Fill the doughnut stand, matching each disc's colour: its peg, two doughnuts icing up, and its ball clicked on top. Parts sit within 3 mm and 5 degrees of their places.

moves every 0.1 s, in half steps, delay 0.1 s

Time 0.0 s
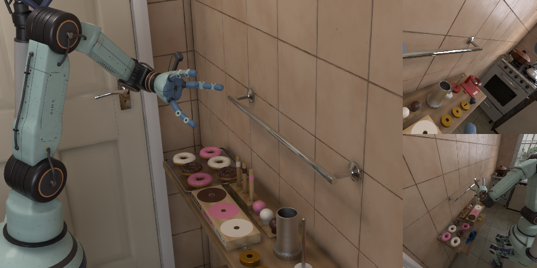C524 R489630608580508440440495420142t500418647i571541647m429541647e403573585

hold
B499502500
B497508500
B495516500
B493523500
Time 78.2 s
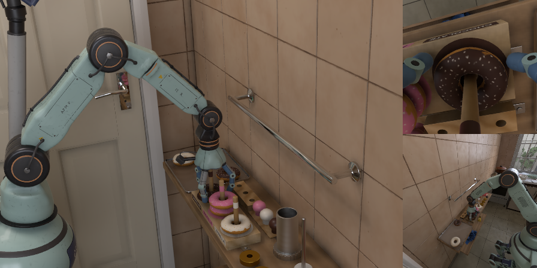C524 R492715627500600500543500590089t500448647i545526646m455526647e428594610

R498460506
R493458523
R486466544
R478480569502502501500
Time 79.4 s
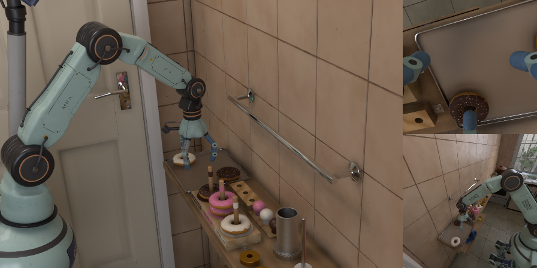C524 R478706668499600501545500589095t500445647i548528646m452528647e421593625

R469500597
R471498591
R472498588
R476500568502500501500
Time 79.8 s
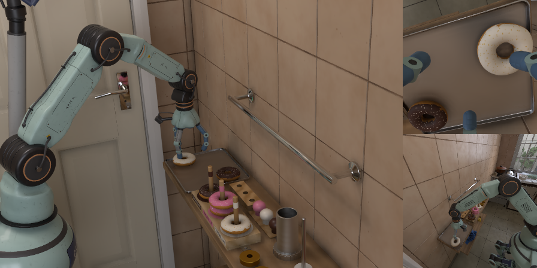C524 R472706689499600502546499589095t500445647i548528646m452528647e420597635

R485500546
R493498521
R498500506
R500500500502502501500
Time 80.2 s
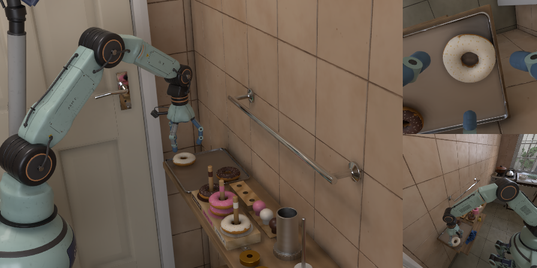C524 R468706700498600503546499589095t500445647i548528646m452528647e419600640

hold
hold
R502524501
R502546501
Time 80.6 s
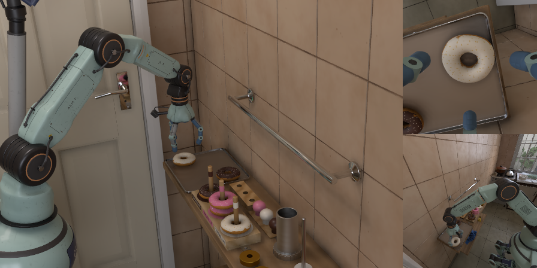C524 R468706700498600503547498588095t500445647i548528646m452528647e419600640

R502556501
R501554503
R499546502
R500534500
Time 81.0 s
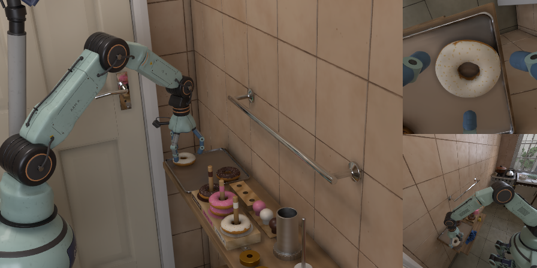C524 R468717701498600503547498588095t500445647i548528646m452528647e422605643

R500518500
hold
hold
R500500500t500506500i495497500m504498500
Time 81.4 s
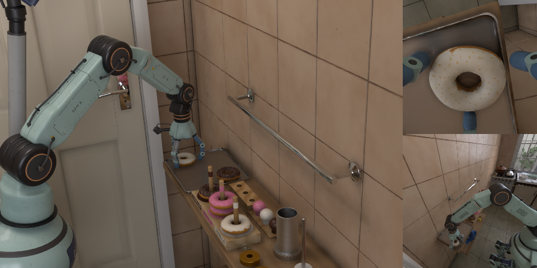C524 R468722701498600503547498588095t500445647i548528646m452528647e423607644

hold
Rm504498500
Rt500505500i496497500m504498500
Rt500504500i496497500m504497500
Rt500505500i496497500m504497500
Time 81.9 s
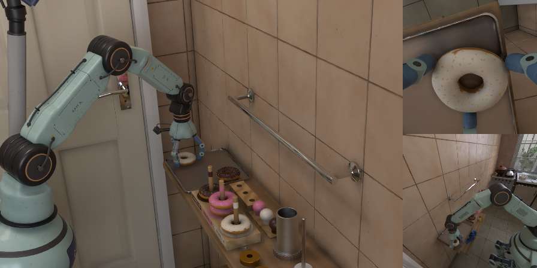C524 R468722701498600503547498588083t500451647i543525646m456525647e423607644

Rt500501500i498499500m502499500
Rt500503500i495498500m504498500
hold
Ri496497500
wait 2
R500476500
R501450498
R499430496
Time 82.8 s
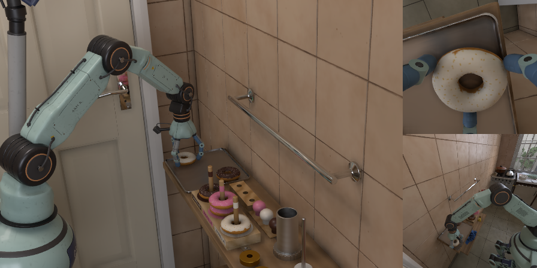C524 R468720701498600503547498588081t500452647i542524647m457525647e423606644

R503420490
R509422473500498500500
R515434452
R523450430500494500500
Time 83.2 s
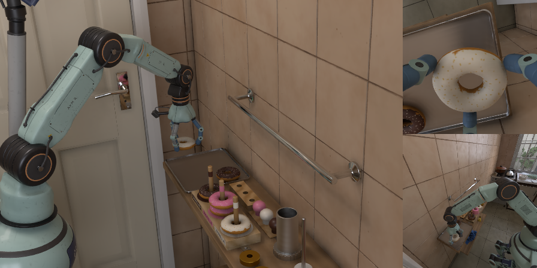C524 R469704698498600504546498589081t500452647i542524647m458525647e419598638

R531466411500488500500
R533478403497486501500
R532480399497488501500
R532482399500490500500
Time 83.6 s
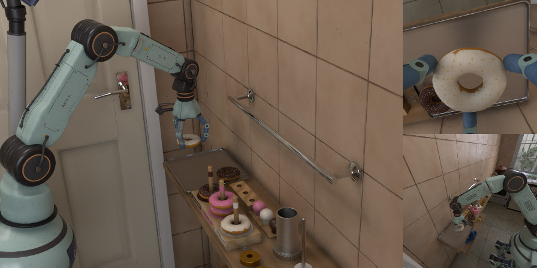C524 R475695680498600503539498592081t500452647i542524647m458525647e417591627

R534482400500490500500
R535482398498488499500
R531484403498490499500
R532482401498490499500
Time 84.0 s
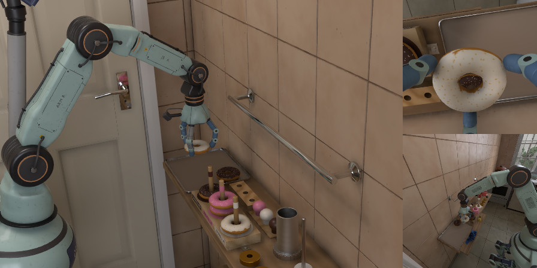C524 R482691657498600504532497595081t500452647i542524647m458525647e417587617

R534482400498490499500
R534482400500490500500
R534482400499490502500
R534482400498490499500
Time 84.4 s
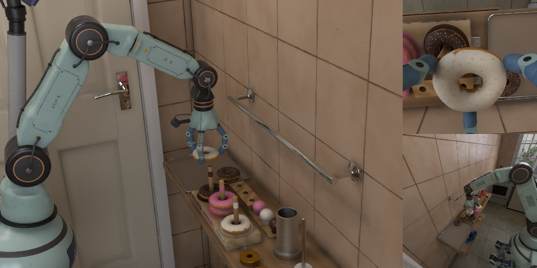C524 R490687635498600504524497597081t500452647i542524647m458525647e416585609

R532482399498488499500
R532482401498488499500
R534482400498490499500
R534482402498490499500
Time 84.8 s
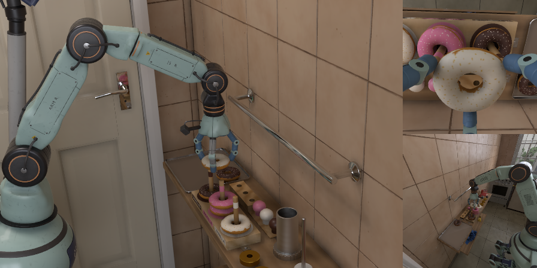C524 R497683613498600503516497599081t500452647i542524647m458525647e419586602

R534482402500490500500
R533484403500490500500
R531488409498490499500
R525506430
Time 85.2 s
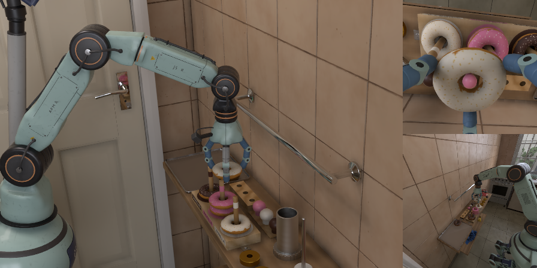C524 R505679591497600503508497600081t500452647i542524647m458525647e423588595

R514528456498496499500
R509554480
R502572494
R500588500500500500500
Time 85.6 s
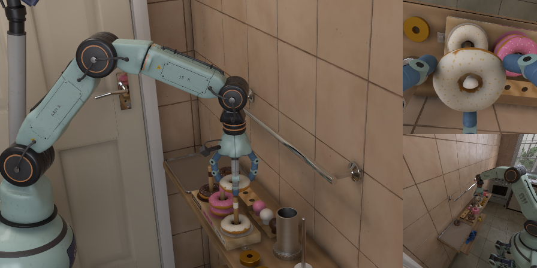C524 R508685580497600502504498600080t500452647i542524647m458524647e428593591

R500594500
R500578500
R500554500
R500524500
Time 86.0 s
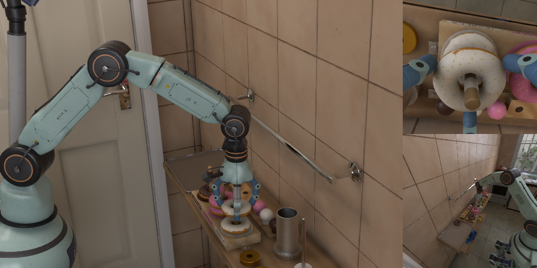C524 R508704580497600502504498600080t500452647i542524647m458524647e434599590

R499506502
hold
R500500500
hold
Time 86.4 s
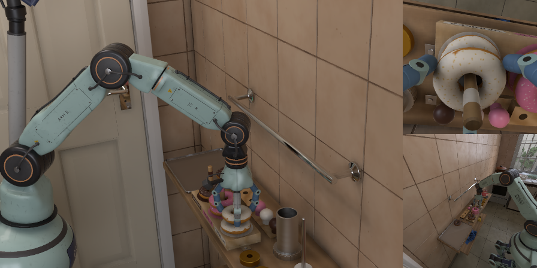C524 R508707580497600502504498600080t500453647i542524647m458524647e435600590

R500504500
R497508501
R497510501
R500506500i497499500m502498500
Rt500501500i499500500m501499500
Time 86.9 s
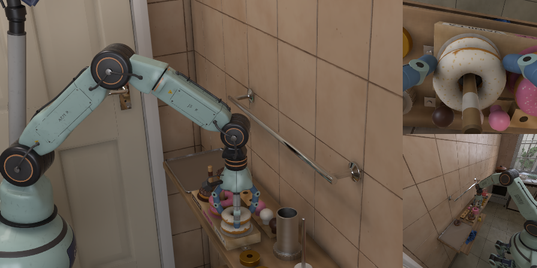C524 R508708580497600502504498600080t500453647i542524647m458524647e436600590

R500500500t500499500i501501500m499501500
Rt500496500i503502500m497502500
Rt500494500i505502500m495503500
Rt500494500i505503500
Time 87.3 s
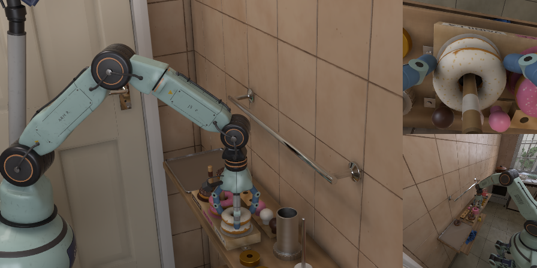C524 R508709580497600502504498600083t500451647i543525647m457525647e436600590

Ri503502500
hold
hold
hold
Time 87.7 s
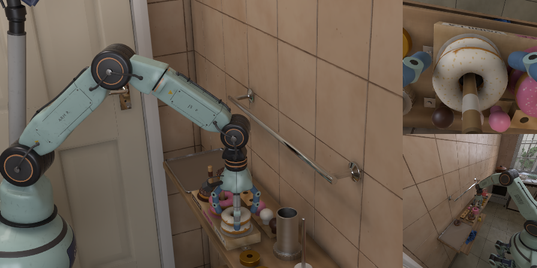C524 R508709580497600502504498600093t500446647i547527647m453527647e436600590

R498476499t500499500i501501500
R494450498
R479426493
R467416492
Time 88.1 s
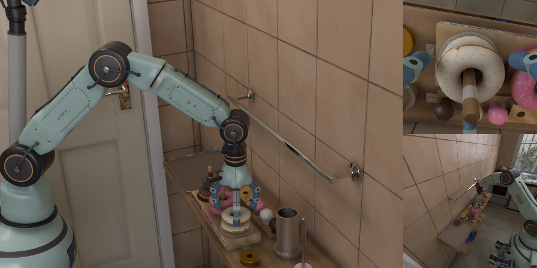C524 R508703580497600502504498600094t500445647i547527647m453527647e433598590

R468424507
R476448530498498499500
R486474563497494497500
R490496589495490496500
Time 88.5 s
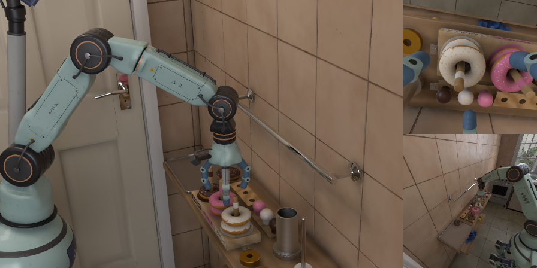C524 R501688582498600502504498600094t500445647i548528647m453527647e423589592

R494506603496490494500
R494508609496490494500
R494508609496490494500
R495508608496490494500
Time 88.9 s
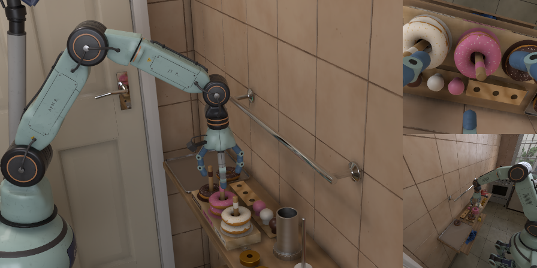C524 R500688603502600498496502600094t500445647i548528647m453527647e420586600

R495508608496490494500
R494508609498490493500
R495508606498490493500
R495508606496490494500
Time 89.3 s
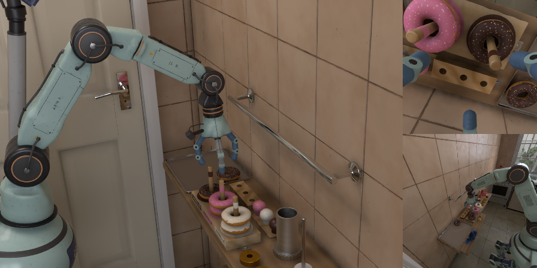C524 R499690627507600495489506599094t500445647i548528647m453527647e419587609

R497506606496490494500
R495508608496490494500
R496510604496490492500
R500516599498490493500
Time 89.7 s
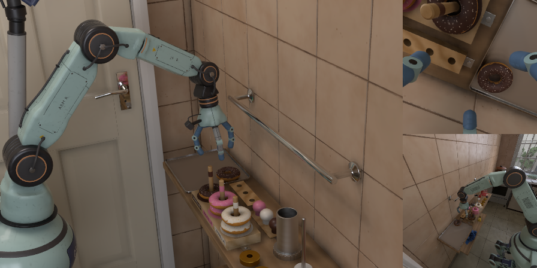C524 R498691650512599491482511598094t500445647i548528647m453527647e421590618

R514536574499494496500
R525556548
R526556525
R522544511
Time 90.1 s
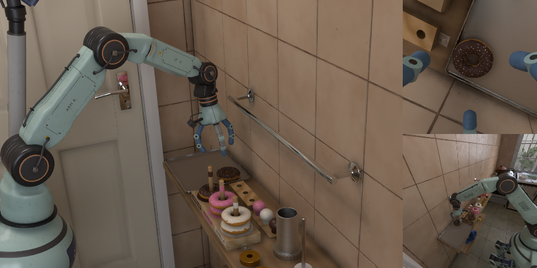C524 R500699667515598490478513597094t500445647i548528647m453527647e426599628

R511524504
hold
hold
hold
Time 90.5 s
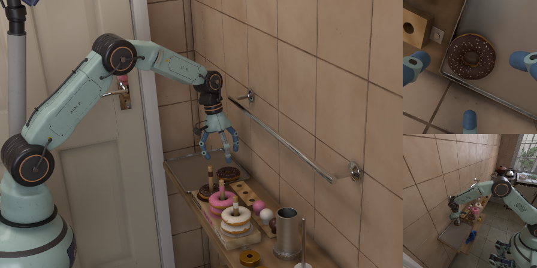C524 R503705669515598490478513597094t500445647i548528647m453527647e429603630

R505522497
R512544495
R514552494
R510552495
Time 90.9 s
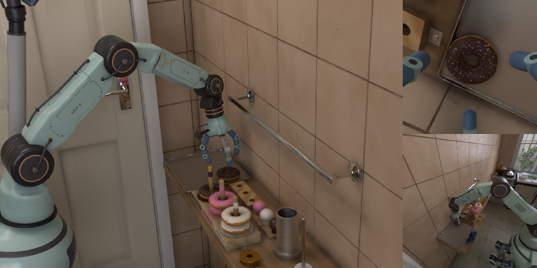C524 R504710668516598491478513597094t500445647i548528647m453527647e431605631

R505546497
R500536500500498500500t500504500i496498500m503498500
R492520504503498503500i496497500m504498500
R484510510506500508500i497498500m503498500
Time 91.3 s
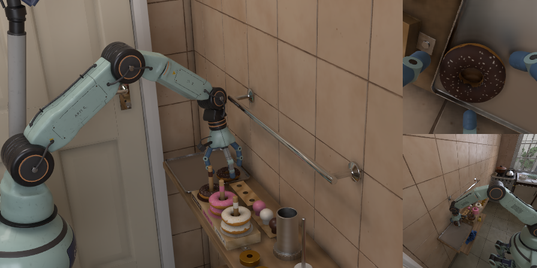C524 R505720667515598491477513597094t500445647i547528647m453527647e434610632

R479506514507500511500t500502500i497498500m503498500
R476506515506500513500t500499500i499500500m500500499
R477504514506500513500t500503499i495497499m505497499
R482504511505500510500t500501500i501500500m500501500
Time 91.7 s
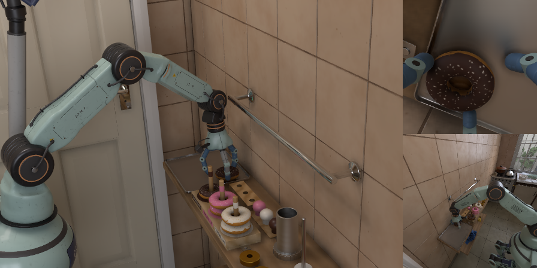C524 R501721670508600495477507597086t500448647i544525647m456525647e435611633

R490504505t500502500
Rm499501500
Ri501501500
hold
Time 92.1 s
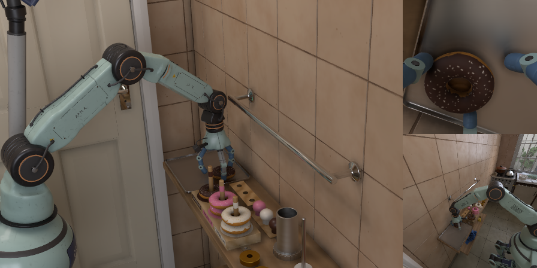C524 R498722672504600497476504597087t500448647i544525647m456526647e435611633

R500500500502500501500m500499500
R505502497t500502500
R511502493
Rt500502500
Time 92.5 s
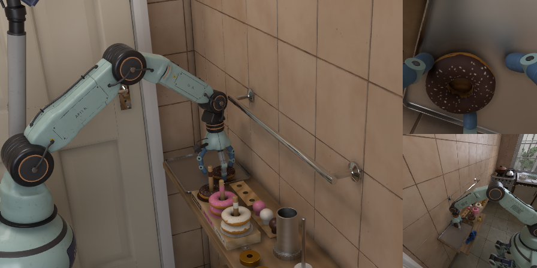C524 R499722671504600498476503597087t500449647i544525647m455526646e435611632

R503500497
Rt500500499
Rt500505500i496498500
hold
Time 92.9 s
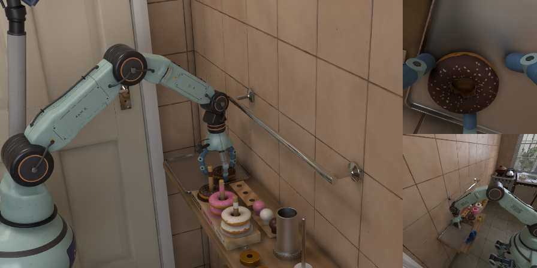C524 R500722671504600498476503597086t500450646i544525647m455526646e435612632

Rt500500501i496498500
Rt500498500i496498500
Ri496497500
Ri496497500
Ri496497500
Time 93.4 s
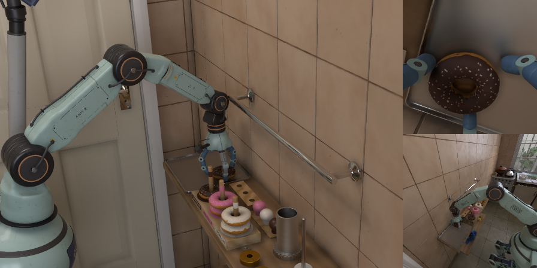C524 R500722671504600498476503597082t500450647i539523647m455526646e435612632

Ri495498500
Ri495498500
Ri495498500
Ri495497500
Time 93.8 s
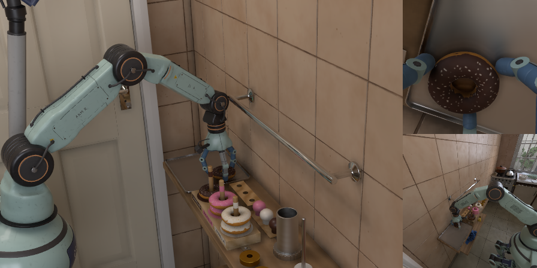C524 R500722670504600498476503597079t500450647i534520647m455526646e435612632

Rt500503500i496498499m505498500
Rt500504500i496498499
hold
Ri497498499m505498500
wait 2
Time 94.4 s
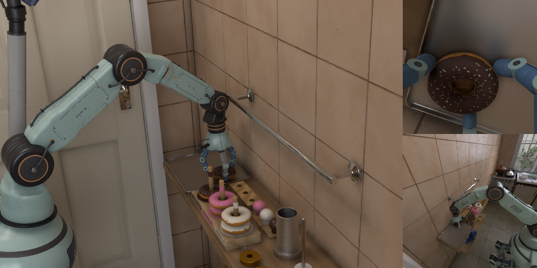C524 R500722670504600498476503597076t500451647i532519647m456525647e435612632

Rt500502500i498499500m502499500
Rt500499500i499500500m499500500
Rt500498500i502501500m498501500
Rt500495500i504502500m496502500
Rt500491500i513508500m492505500
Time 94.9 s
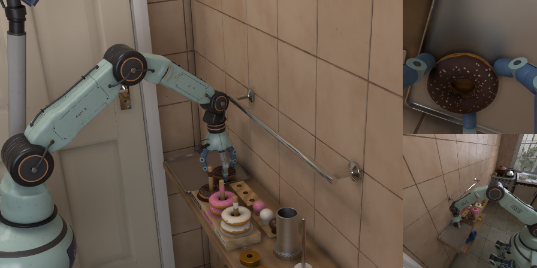C524 R500722671504600498476503597079t500449647i533519647m454526647e435612632

Rt500494500i515509500m495503500
Rt500498500m499501500
Rm502499500
hold
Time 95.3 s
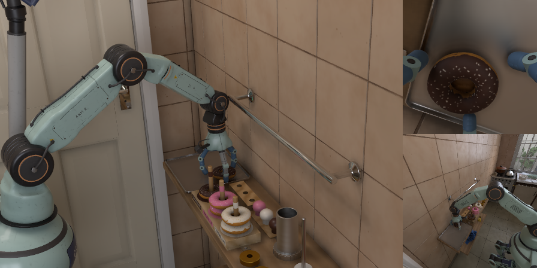C524 R500722670504600498476503597098t500443647i547527647m450529647e435612632

hold
R509500499500502500500
R515498499t500505500i496498500m504498500
R511500499
R504500499m504498500
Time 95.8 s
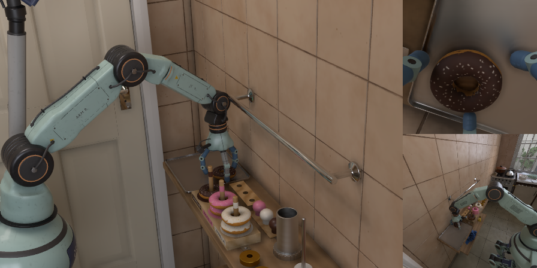C524 R501722670504600498477503597096t500444647i548528647m451528647e436613632

Rt500503500i496498500m504498500
Ri496498500m504498500
Rt500504500i496498500m504498500
Rt500504500i496497500m504498500
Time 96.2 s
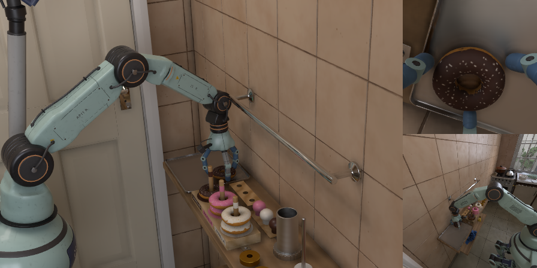C524 R502722670504600498477503597085t500449647i543525647m456525647e436613632

Rt500505500i496497500m504497500
Rt500505500i496497500m504497500
Rt500501500i499499500m501499500
Rt500503499i495497499m505498499
hold
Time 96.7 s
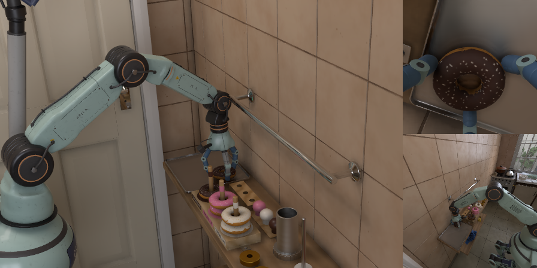C524 R502722670504600498477503597078t500453647i540523647m459523647e436613632

hold
Rm504498500
Ri497498500
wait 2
R498480499
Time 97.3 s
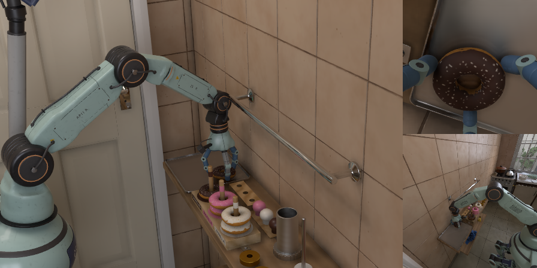C524 R502722670504600498477503597077t500453646i540523647m460523647e436613632

R492462498
R471458491
R450464480
R437456467
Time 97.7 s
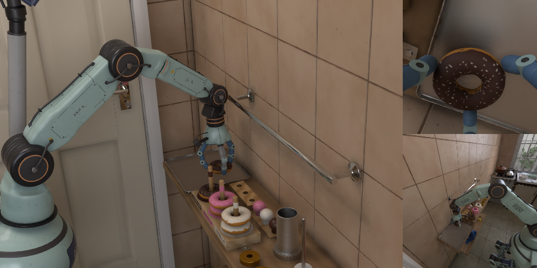C524 R498715669504600498477503597077t500453646i540523647m460523647e433608630

R436448458499502502500
R458444449499514502500
R484438440499526502500i496498499m503497499
R502432434499530502500
